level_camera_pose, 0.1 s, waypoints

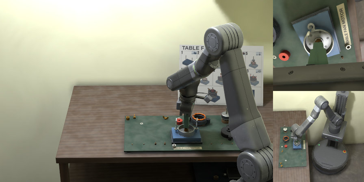R 211 1034 1676, 0 100 0, -26 0 -97, 0. Camera 1965, 0 46 89, 100 0 0
R553758669500600500474500403000

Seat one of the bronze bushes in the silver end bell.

R553759669500600500475500403004
